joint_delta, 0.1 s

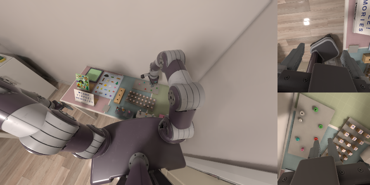R joints 1 27 49 71 -1 33 80, 473 -200 132, 0 -1 -100, -99 -16 0, 22. L joints 52 11 28 111 0 30 -4, 263 445 235, 0 1 -100, 74 -68 0, 94. Torso joints 775. Base. Camera 8 -9 854, 49 -8 -87, -15 -99 0

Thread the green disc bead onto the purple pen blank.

R516591501443503459478500 L501500500500500500500500 B500500500
